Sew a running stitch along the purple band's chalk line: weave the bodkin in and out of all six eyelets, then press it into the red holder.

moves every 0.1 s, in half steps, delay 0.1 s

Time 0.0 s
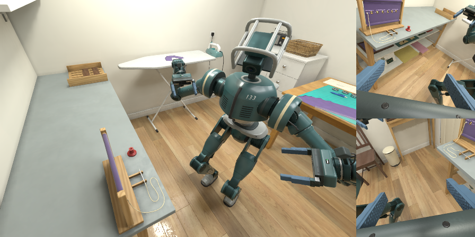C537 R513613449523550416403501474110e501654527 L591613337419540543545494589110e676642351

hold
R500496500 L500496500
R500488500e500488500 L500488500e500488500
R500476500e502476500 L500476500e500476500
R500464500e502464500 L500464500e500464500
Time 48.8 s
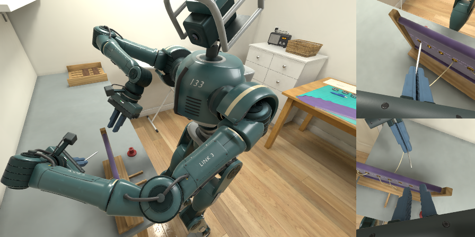C537 R443604361451582471422473556016e422542433 L422621337506574567574542447003e493588292

R528598484494530486500 L508552500498532522500
R526604482496530488500 L512552504498530520500
R518602482496524488500 L514546506500526516500
R508596482496518490500e503564464 L512536506500522514500
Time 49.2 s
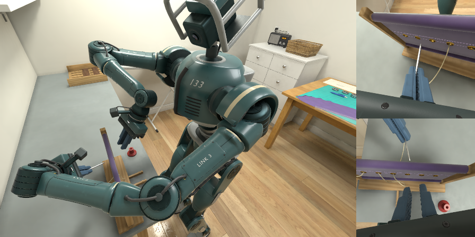C537 R449624358454586479435483574016e422554418 L424632337511575565552552432003e493593294

R498582486496512494500 L508524504500514508500
R492564490498506498500 L504512502500506504500
R490542494
R492524496
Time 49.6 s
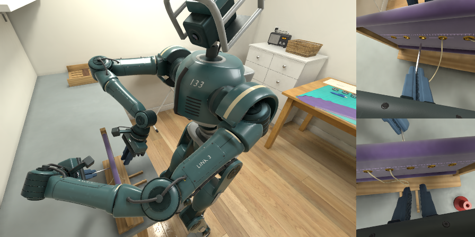C537 R449641355456588482442487581016e422566413 L425637337513575564541555427003e493595295

R496510498
hold
hold
hold
R496498498 L504500502
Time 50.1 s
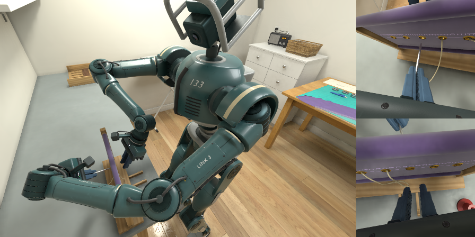C537 R448645355456588482442488580016e422568413 L426637337513576564541555427003e493595295

R492498494 L508502506
R488496490 L512504510
R486496488 L518506514500502500500
R486496488 L522506518
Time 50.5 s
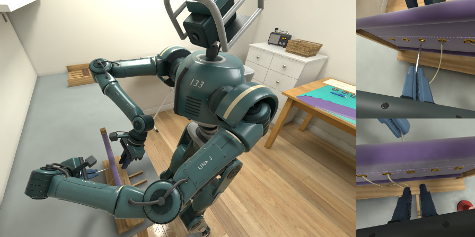C537 R447644354456588482442488580016e422568413 L427638338513576564541555427003e495596294

R486496490 L524508520
L526508520500500500500
R496500498 L528508520
L524506518
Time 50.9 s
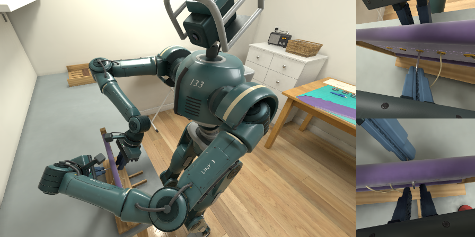C537 R444643352456588482442488581016e422567414 L432640342513576564540555427003e498599291

L520504516
L510502508
hold
hold
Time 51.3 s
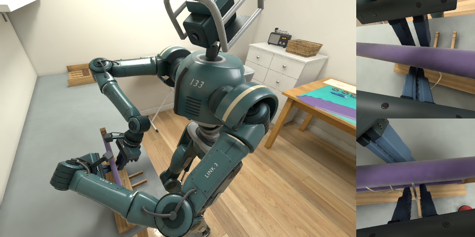C537 R444643351456588482442488580016e422567414 L436641345513576564540555427003e501601290

R500500500500500500483
hold
hold
hold
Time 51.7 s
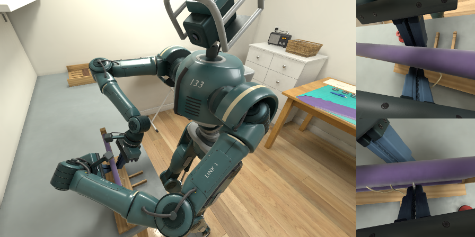C537 R444643351456588482442488580003e422567414 L436641345513576564540555427003e501601290

hold
hold
L500500500500500500514
hold
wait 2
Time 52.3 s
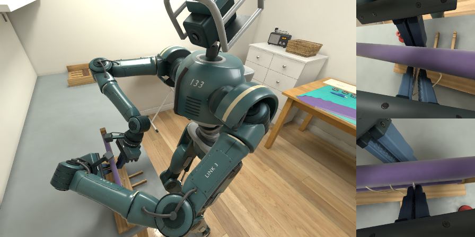C537 R444643352456588482442488580002e422567414 L436641345513576564540555427015e501601290

R504500502502500498500 L500496496
R510500508504498496500 L498490492
R520498518508492492500 L496480486500498498500
R531496531512488486500e496486516 L494468480500496496500e498492498
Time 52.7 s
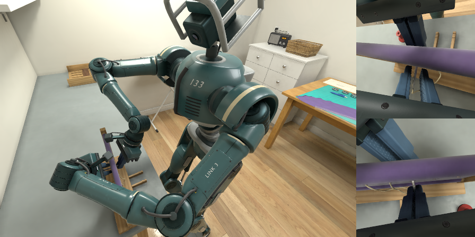C537 R445644352457589483441487580002e422567414 L436640345513576564540555427017e501601289

R537492543516484482500e494480524 L494460480500490494509e500478488
R539484553520480480500 L494456488500482490500
R529476556520476482500 L492456496500474486500
R513468554514472486500 L490456506502468482500
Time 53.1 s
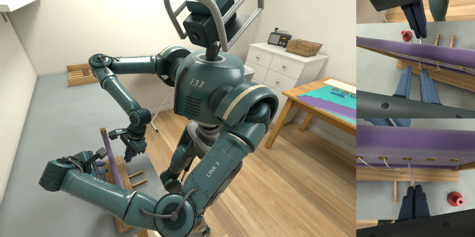C537 R452642361471595488430487571002e420564419 L435632341511575565548553430017e501597287

R493462546508466490500 L490456512502466480500
R477458538504462494500 L492456512500466480500
R467456535500462496500 L492458510500464480500
R465456533498460496500 L492458510502464480500
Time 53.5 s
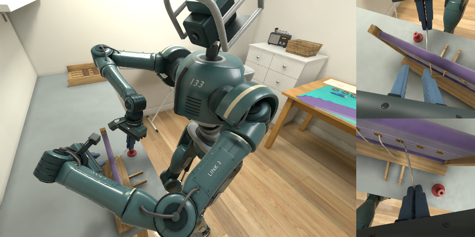C537 R452634371481598489415489551002e419557433 L433622343505574567570545445026e501593285

R465458533498460496500 L492458512502466480500
R465456533500460498500 L492458512502466480500
R465456535500460498500 L492458510502466480500
R467456535498460498500e525490584 L496460512502468482500
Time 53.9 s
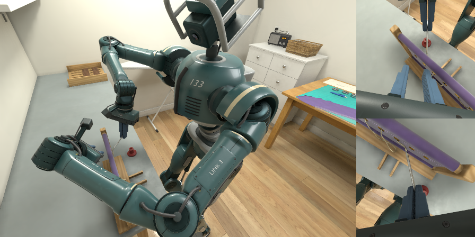C537 R444625378487598483403492525002e421553454 L431614345498573568588534466026e501590284

R465454535498462498500e529488576 L498464514502468482500
R465452537500464500500e529492566 L502468514502470484500
R463442541502466506500 L504470514502470484500
R465432545504470512500 L504472516500472484500
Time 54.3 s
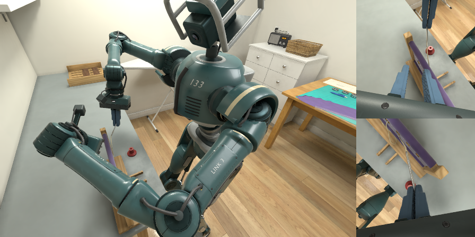C537 R437615385494598479400493497002e427551470 L430606348492573567597522488026e501586282

R463420549506476520500 L506472518500474484500
R461410555506480526500 L508472518502474484500
R461404555506482526500 L508472516502472484500
R461404555506480526500 L506472516502472484500
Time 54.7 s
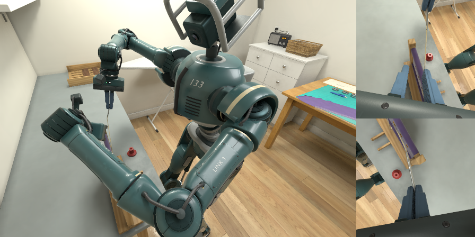C537 R429598395485597480404481478002e433550481 L431600351487574565599511508026e501583281

R459406555504478522500 L506472516500472484500
R459406555504472516500e531498535 L508474516500472484500
R459406553504468512500 L508472516502472484500
R459410551502464508500 L506472514502474484500
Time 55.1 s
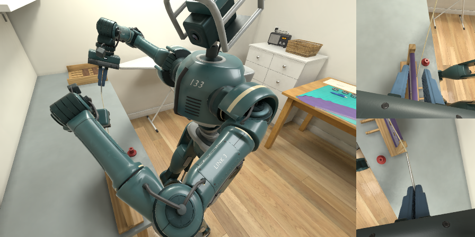C537 R420578407474594479414468462002e440549489 L433594355482576562596499529026e501578280

R463418545502464504500 L506472514502474484500
R469432539502470502500 L508474516500472484500
R478452524502478504500 L508472516500472484500
R490476508498484502500 L508472516502474484500
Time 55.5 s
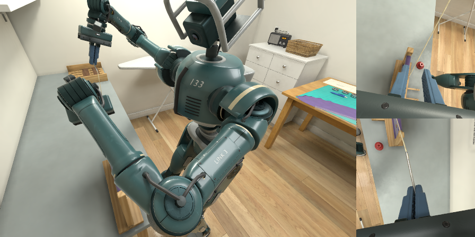C537 R412561416476594474427465441002e443549492 L434588358478578559587488548026e500573281

R502502486494488498500 L508474516502474484500
R513526462488490496500 L508472516500472484500
R525544440480486494500 L508472516500472486500
R535558421472482490500 L508472516502472486500
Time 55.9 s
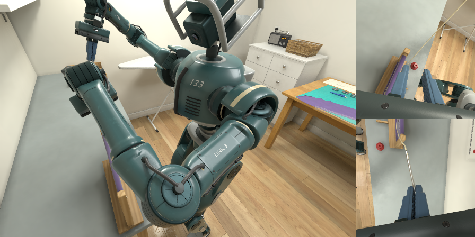C537 R412560414480593468433463436002e442550492 L436582361476580554574479564026e498566282

R538564411470478489500e500520506 L508474516502474484500
R540568407468478489500 L508474516502474484500
R538564409468478489500 L504480516500476486500
R538562413468478489500 L502490518500478488500
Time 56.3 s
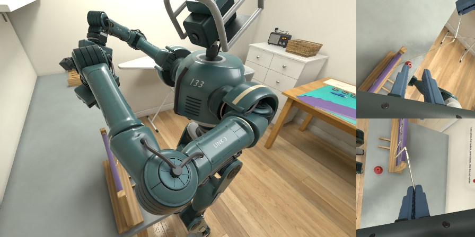C537 R420573396492585448439454435002e442554493 L438576365474583550556471577026e496560284

R535556423472482490500 L496508522500484492500
R529546437478486492500 L492526524500492494500
R519528460486490496500 L492532522
R510514480492494498500 L490528516502498500500
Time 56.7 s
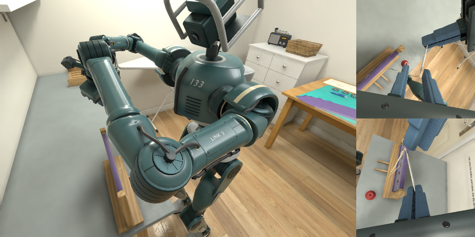C537 R427584380506573432444446437002e439558490 L437577369474585547545468583026e494557287

R504506492 L494522512
L498512508500500500500
hold
L498500500
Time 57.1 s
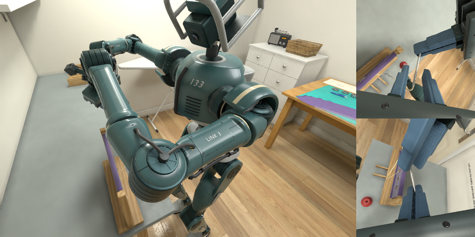C537 R429586378509571430445444437002e438558489 L436582372474584547544467584026e492560289

hold
L500500500
hold
L500500500500500500489
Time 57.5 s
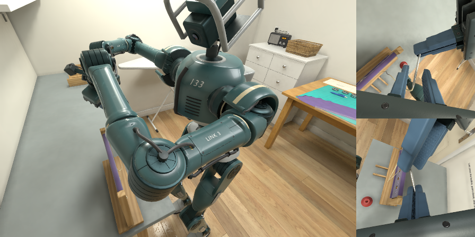C537 R429586378509571430445444437002e438558489 L436582372474584547544467584026e492559289

L498502502
L498508504
L498510506
L498510506
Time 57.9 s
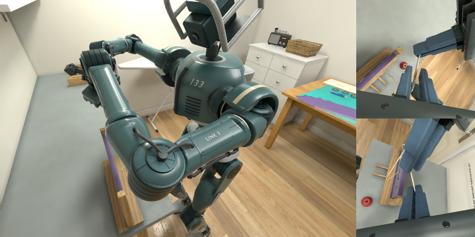C537 R429586378509571430445444437002e438558489 L435582373474585547544467584015e492560289

L498506504
L498504500500500502500
L500500500500500502485
L500500500
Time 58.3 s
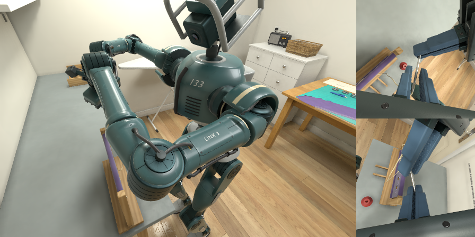C537 R429586378509571430445444437002e438558489 L435584373474584547544468584015e491560289

hold
hold
R502500500500500498515
hold
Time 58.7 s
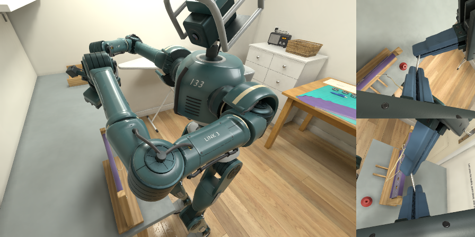C537 R428586377509570430446444437002e438558489 L435584374474584547545468583003e492561289

hold
L500500500500500500500
hold
R498498504
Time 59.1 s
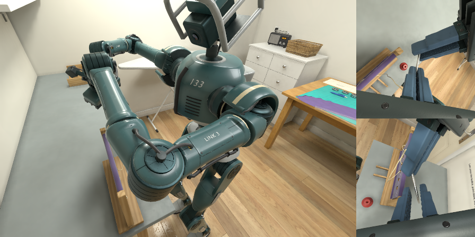C537 R429586378509570430445445437017e438558489 L435584373473584547544468584003e492560289

R496496508
R490490516 L504506500498496500500
R486486522 L508516498498490500500
R484490516500494500500 L512532496494482500500
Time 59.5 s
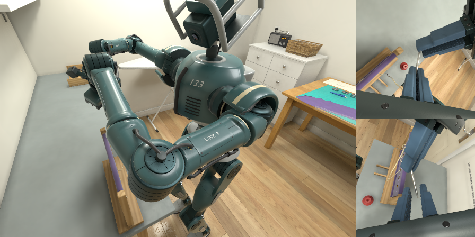C537 R427585380509570430445445437017e439559490 L435585373472585546543468585003e492560289

R482502500502486502500 L518548494492474500500
R484520476504476500500e471488466 L522558494490468500500
R485538454504468500500e455486443 L524564492488464500500
R487548438504462500500 L526566490488462500500
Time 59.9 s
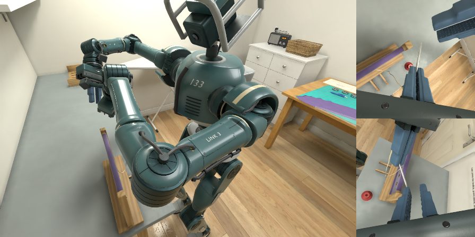C537 R424587378518571432454446430017e437558488 L439595372464587534525474593003e493561287

R487554432504460500500 L528566490488460500500
R489556434504462500500 L528564490488462500500
R491556440504462500500 L528564492488462500500
R493562450504460502500 L530566491488462498500
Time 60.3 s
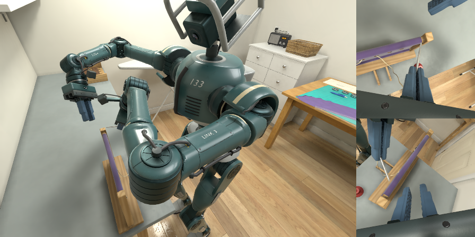C537 R422598365537573443476448418017e425558470 L445609370456589515498483598003e492561289

R497568462502460502500 L530566489488462498500
R502574472502462500500e481526426 L526566490488462500500
R504578480504462500500 L518566490488462500500e473522540
R506580484504460502500 L508564488490466500500
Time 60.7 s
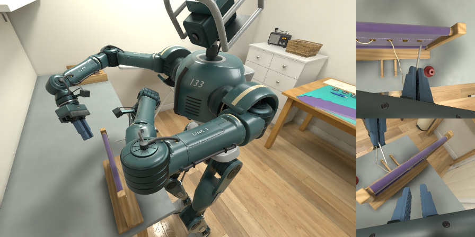C537 R421613357552574457501450414017e419564453 L450623368454589494470491595003e487565296

R506580486504460502500 L498562486490472500500
R508580488504464500500 L494554488492478500500
R512578488504468500500 L492540490494484500500
R516572488502476502500 L494524494498490500500
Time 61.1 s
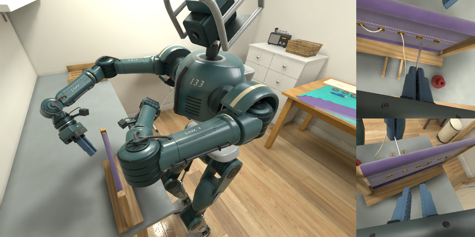C537 R423630354562575475525452416017e418572437 L450635365457588480452497588003e483571303

R522564488502484502500 L496510496
R522552492
R520538494500498500500
R512520498
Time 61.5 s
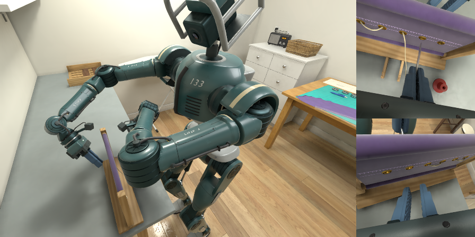C537 R427643352563575483534453418017e419579428 L449637364457588478450497586003e482573304

R506508498
hold
hold
hold
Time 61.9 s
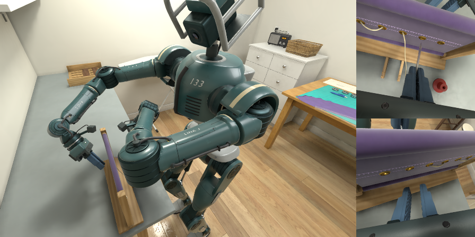C537 R428644352563575482534453419017e420581428 L449637364457588478450497586003e482573303

R502498502500500500497 L496502498
R508498504 L492502496
R512496508 L486504492
R514496510 L480504488
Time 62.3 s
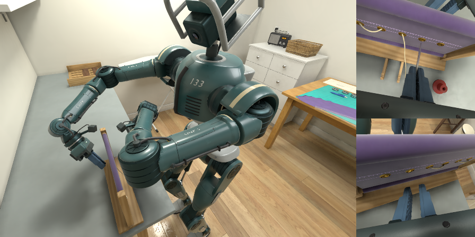C537 R430644352563575483534453419014e420580429 L448638364457588478450497587003e483573303

R516496510 L476506486
R516496508 L472506484
R508498506 L470508483
L470508483
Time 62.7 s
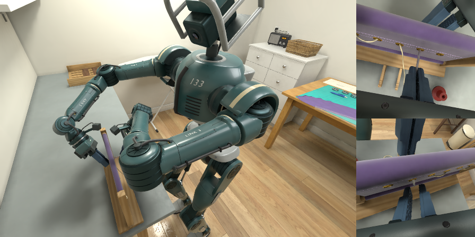C537 R433643354563575482534453418014e419580432 L443639361458588478450497587003e483573302

R502500500 L476506486
L482504490
L490502494
hold
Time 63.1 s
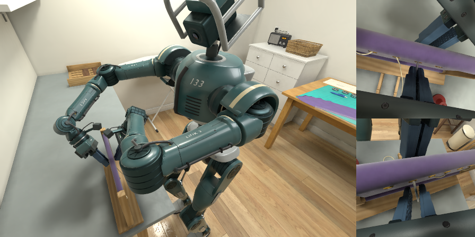C537 R433643354563575482534453418014e419580433 L438640358457588478450498586003e484574301

hold
R500500500500500500486
hold
hold
hold
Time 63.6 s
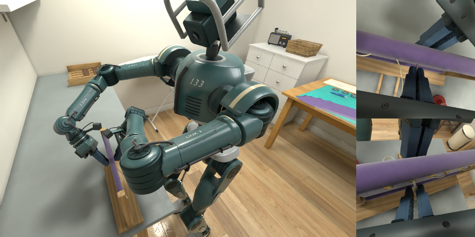C537 R433643354563575482534453419005e419580433 L438640358457588478450497587003e484574300

hold
hold
L500498498498498500515
hold
hold
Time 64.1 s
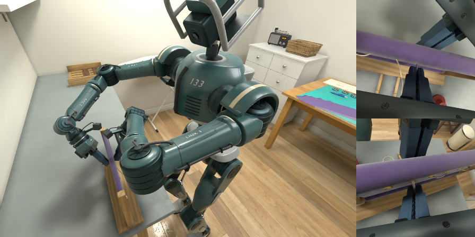C537 R433643354563575482534453419002e419580433 L438640358458588478450498587003e484574300

L500500502
R496500498500502502500 L502496502
R488500494500504504500 L506490502
R472502490498510506500 L510478504500502500500e500480496
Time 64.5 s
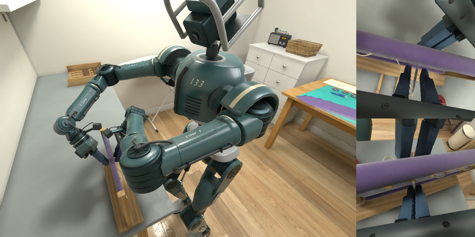C537 R433643354563576482533453418002e419580433 L438640358458588477449498586018e484574301

R454504487498518510500e498490502 L514464506502506500500
R440500487498526512500e496482506 L516450506502514502509
R434492489498530514500e496484512 L514442502504522502500
R444480493496534512500e496482528 L510440496506528502500
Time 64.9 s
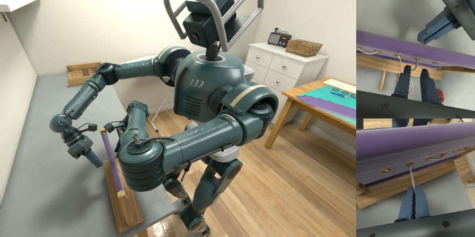C537 R424644352555579474526454415002e419578433 L441632359456588480454497589024e485569299

R460464495494536510500 L508440494506534502500
R482450496494536506500 L508442492506538502500
R496438496494538504500 L506442490506540502500
R504430498492540504500 L504440490508540504500
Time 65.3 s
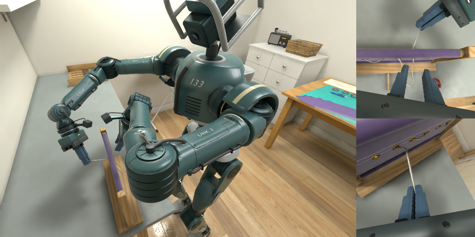C537 R415637350541582460507453412002e418573441 L443620358452588495476492597027e491562289

R506430498492540504500 L500440488508540504500
R506430500492538502500 L492442484506538502500
R506430500492538502500 L482440476506540502500
R504432500494538502500e513442534 L476440474508540502500
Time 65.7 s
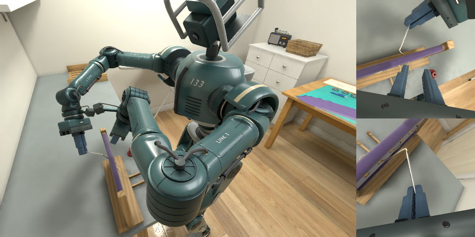C537 R416622350524580445484448416002e419564452 L443607355452587514505487599027e502557280

R504432498494538502500e514438528 L473440470508540504500
R504428500492540502500e516444524 L471440468506540504500
R504430502492540502500 L471440470506538504500
R504430502494540504500 L471440470506540502500
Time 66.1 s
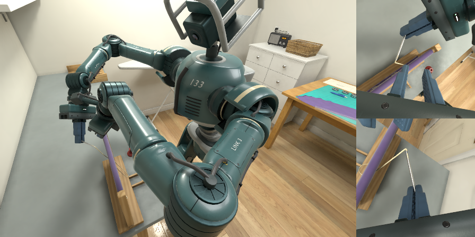C537 R417608350505578437462443427002e422552458 L437594349457585532534482592027e509557274

R504430502494540504500 L471440468508540502500
R504430502494540502500 L471440468508540504500
R502430502492540502500 L471440468506540504500
R502434502492536502500 L471442470506538504500
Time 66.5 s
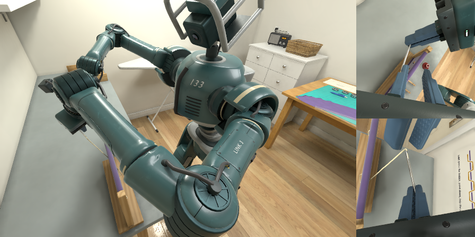C537 R418593350484574435445439443002e426541461 L432581342468582548559478578027e508558274

R502444504494532502500 L474448474506536504500
R502460502496524502500 L476466484504530504500
R502476502498514502500 L482490500502522502500
R502488500498508500500e506486496 L484510512502514502500
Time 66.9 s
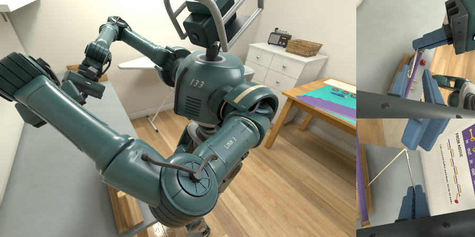C537 R418581351468571437435435460002e429534460 L426571337480579558577476559027e502557279

R500496500 L488524520
R500500500500500500500 L492526520
L496522516
L498512508
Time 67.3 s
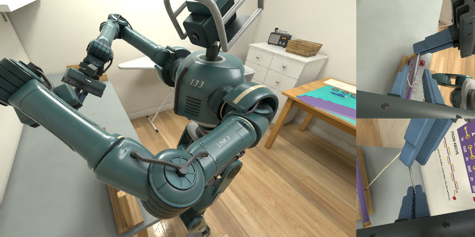C537 R418579351466570438434435463002e430533460 L424574341483578560581476553027e498559282

L498504504
hold
L500500500
hold
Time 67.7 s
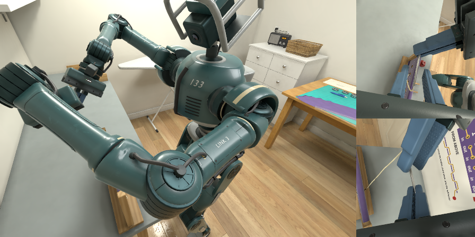C537 R418579351466571438434435462002e430533460 L423576342483578560581476553027e498560282

L500502502500500500489
L500506506500502500500
L498510508500502502500
L498510508
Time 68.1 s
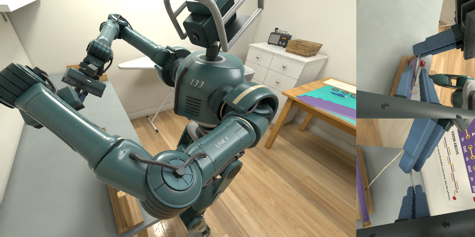C537 R418579351466571438434435462002e430533460 L423577343483578560581476553016e498560282

hold
L500502502
L500502500500502500485
hold
